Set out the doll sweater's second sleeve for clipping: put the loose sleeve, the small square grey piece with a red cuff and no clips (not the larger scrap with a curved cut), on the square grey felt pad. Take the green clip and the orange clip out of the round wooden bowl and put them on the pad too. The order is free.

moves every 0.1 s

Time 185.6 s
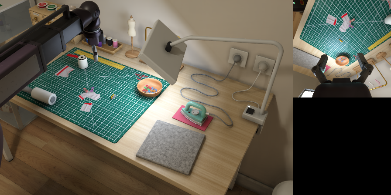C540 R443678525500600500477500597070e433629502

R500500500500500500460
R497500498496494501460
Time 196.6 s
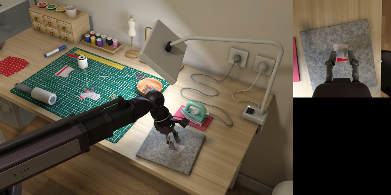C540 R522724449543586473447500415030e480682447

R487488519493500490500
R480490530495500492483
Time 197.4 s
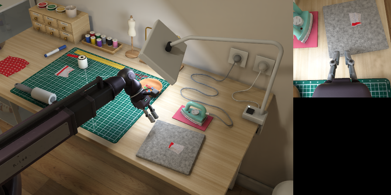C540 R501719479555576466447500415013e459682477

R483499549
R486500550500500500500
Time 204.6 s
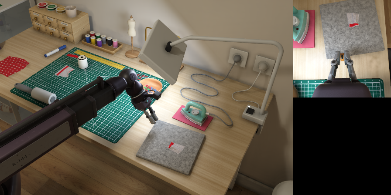C540 R504719472550581469448499414009e461680471

R527509467506501507500
R523511474507501509500
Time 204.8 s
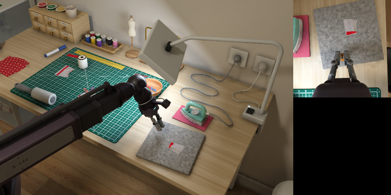C540 R510721465544585473448500415009e468680463

R516512481508501512500
R510510489508500512500
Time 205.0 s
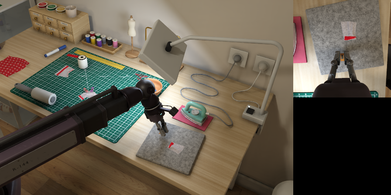C540 R513724462536591478447500415009e475680458

R505508494507500511500
R502507497506500510500
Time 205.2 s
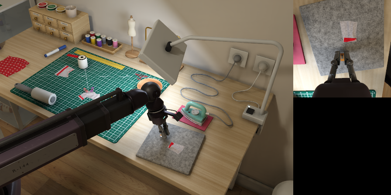C540 R514726461528594482447500415009e479680454

R501505499505500509500
R501503500503500505500
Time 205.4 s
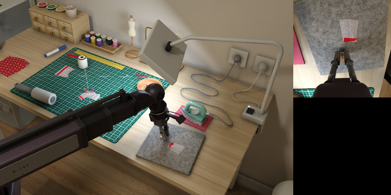C540 R514727460523596486447500415009e482680453

hold
hold
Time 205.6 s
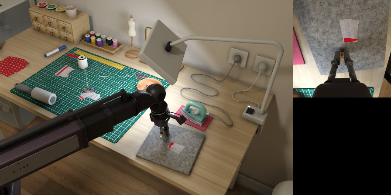C540 R514727460522596486447500415009e483680452

R500500500500500500510
hold
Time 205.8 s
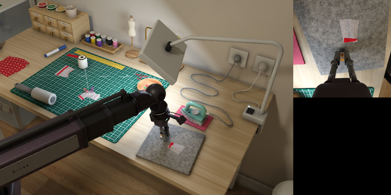C540 R514727460522597486447500415012e483680452

hold
hold
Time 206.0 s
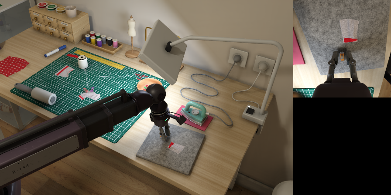C540 R514727460522597486447500415019e483680452

R500499500499500499500
R499496500496500494500
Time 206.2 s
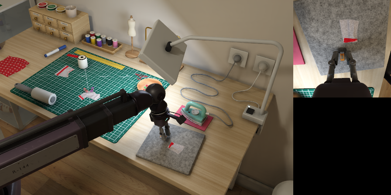C540 R514727460524596485447500415019e483680453

R498492502493500489500
R494489508492500486500
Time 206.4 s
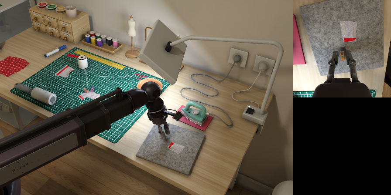C540 R513724461533592479447500415019e479680455

R488488515491500485495
R480489525492500488500
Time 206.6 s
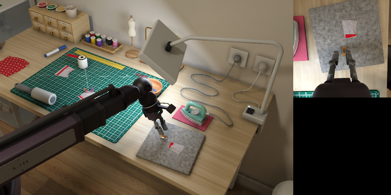C540 R510722465543586474447500415014e473680460

R474490535494500491500
R470493541496500494500
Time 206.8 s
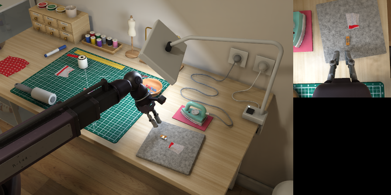C540 R504720474548583470447500415014e465680468

R469496544498500497500
R473499547
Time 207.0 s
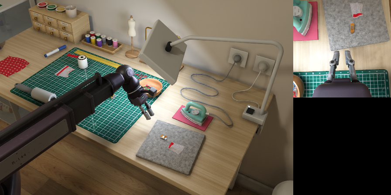C540 R497719483550581469447500415014e459680476

R479500550500500499500
R484500552
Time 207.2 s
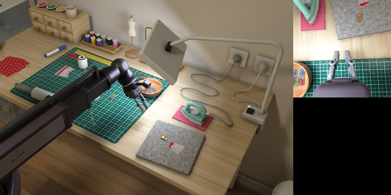C540 R492719495551581469447501415014e455680486

R488500553
R492500554500500501500
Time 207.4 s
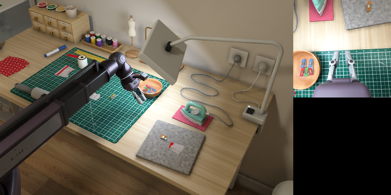C540 R490719506551580469447500415014e453680497

R494500555
R495500556
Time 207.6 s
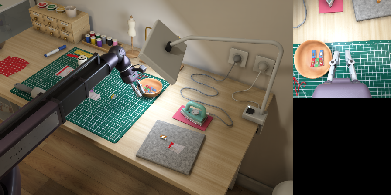C540 R488719519550581469447500415014e452680509

R496500554
R496500550
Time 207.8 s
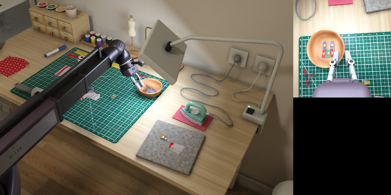C540 R487719530550581469447500415014e452680521

R496500545
R498500531
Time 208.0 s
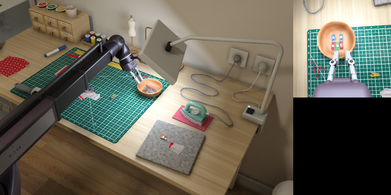C540 R487719540550581469447500415014e452680531

R500500517
R502500507
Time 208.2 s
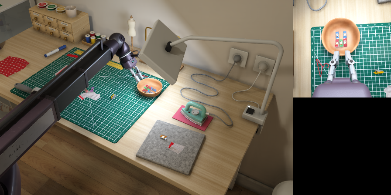C540 R487719542550581469447500415014e452680535

R503500502
R503500499
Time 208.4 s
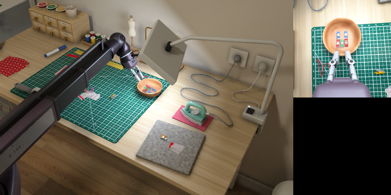C540 R487719543550581469447500415014e453680535

R503500498
hold
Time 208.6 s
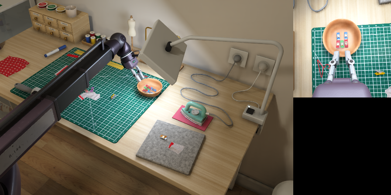C540 R488719542550581469447500415014e453680535

hold
hold
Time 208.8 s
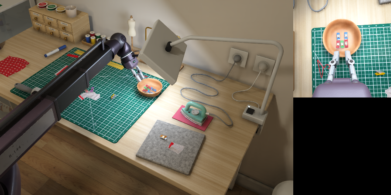C540 R488719542550581469447500415014e453680535

R504505498503499505500
R507511495507499510500
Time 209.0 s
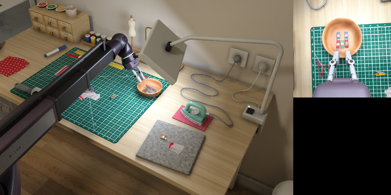C540 R489721542546584472448500415014e455680534

R507512495508499513500
R504511497508499514500
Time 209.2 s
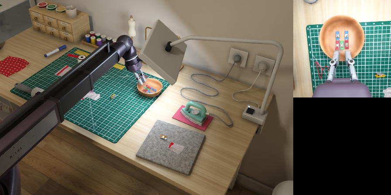C540 R490724541537590478448500414014e459680530

R502510499508499513500
R501509499508500512500
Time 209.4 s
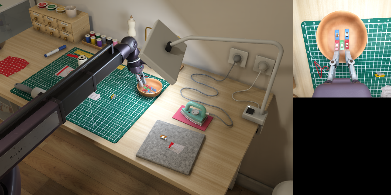C540 R491726540528594483449500414014e464680527

R501507499507500511500
R502505499506500510500
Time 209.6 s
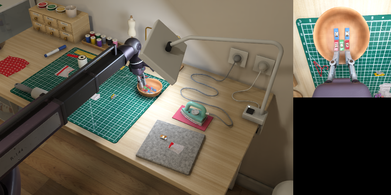C540 R491727540520597488449500414014e467680525

R503504498505500509500
R504503498505500508500
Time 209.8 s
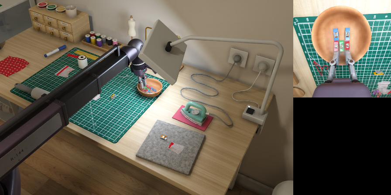C540 R491728540514599492449500414014e471680523

R505503497504500507500
R505502497503500505486
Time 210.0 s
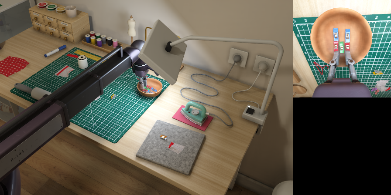C540 R492728539509599495449500414014e474680521

R504501498
hold
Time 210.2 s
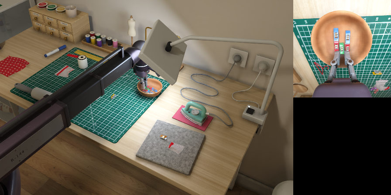C540 R493728539508600496449501414010e475680520

hold
hold
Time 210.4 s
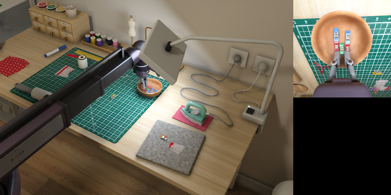C540 R493728539508600496449501414009e475680520

hold
hold
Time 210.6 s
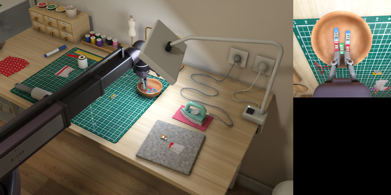C540 R493728539508600496449501414009e475680520

R500500500496500495500
R500498501493500490500
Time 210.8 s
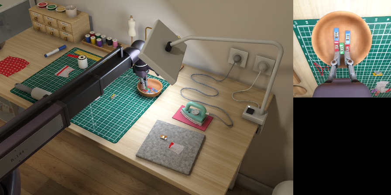C540 R493728539513599493449501414009e474680521

R499495501492501487500
R499493500491501486500
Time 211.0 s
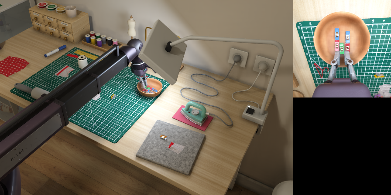C540 R493727539523596487448501414009e470680524

R500491500491500486500
R500490500491500486500
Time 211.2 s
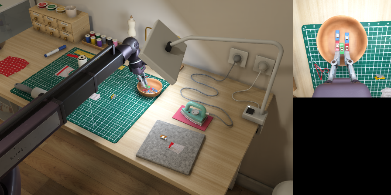C540 R493725539533592480449500414009e465680526

R501488498491500486500
R501487497492500486500
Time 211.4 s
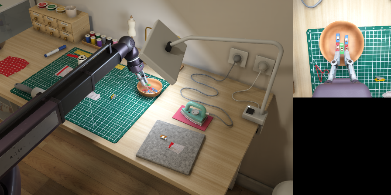C540 R493722539542587475449500414009e462680529

R501487496493500488500
R501489495494500491500
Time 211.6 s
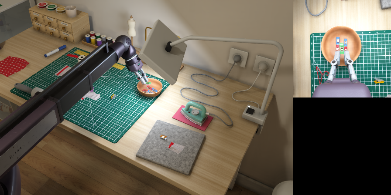C540 R493720538550582470449500414009e458680530

R501494496497500495500
hold
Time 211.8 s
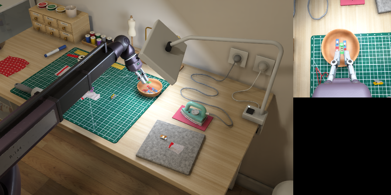C540 R493719537552580469449500414009e457680530

hold
hold
R500500486
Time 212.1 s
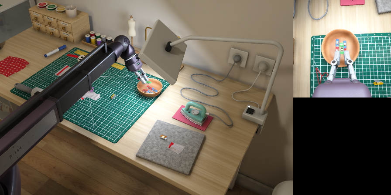C540 R493719537552580469449500414009e457680530

R501500471500500501500
R502500458
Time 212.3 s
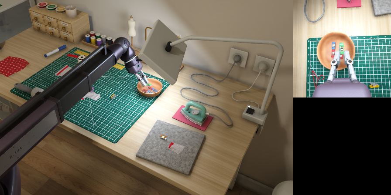C540 R493719531552580469449500414009e457680524

R503501451500500501500
R503501447500500501500
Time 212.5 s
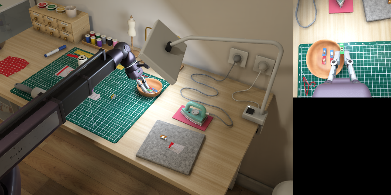C540 R494719520551580469449500414009e457680514

R503501447500500501500
R503501448500500501500
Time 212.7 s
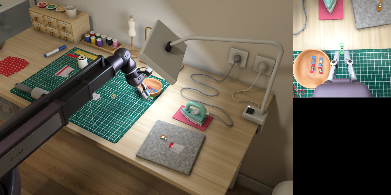C540 R495719508550581470449500414009e457680502

R504501448501501501500
R505501449501501501500
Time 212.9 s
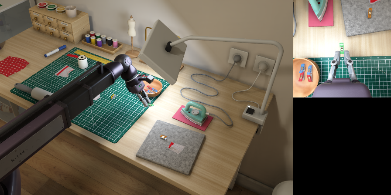C540 R496720497549582470448500414009e458680491

R507501449501500502500
R508502449501500502500
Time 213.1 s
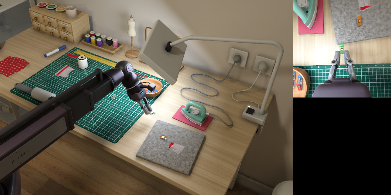C540 R497720486548583471448500414009e459680480

R508502449501501502500
R508502451501501502500
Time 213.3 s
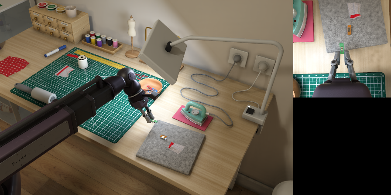C540 R499721474547584471448500415009e460680470

R508503454502501503500
R507507463505500507500
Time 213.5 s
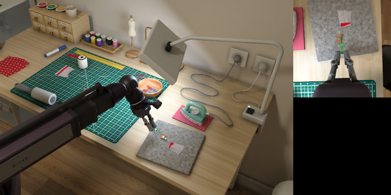C540 R501721464545585472447500415009e462680460

R505510473507500511500
R504510484507500512500
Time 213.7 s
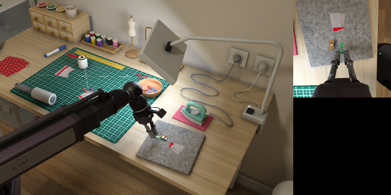C540 R502724458538590477447500415009e465680453

R502509492507500512500
R501507497507500511500
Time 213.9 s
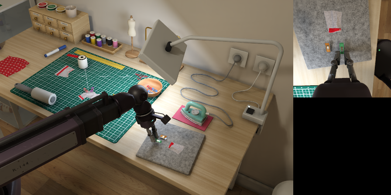C540 R503726456529594482447500415009e469680449

R501505499506500510500
R501503499504500506500
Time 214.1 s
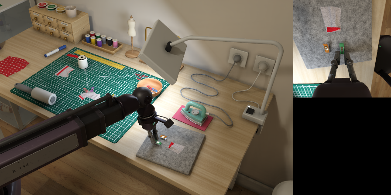C540 R503727455522597486447500415009e473680447

hold
R500500500
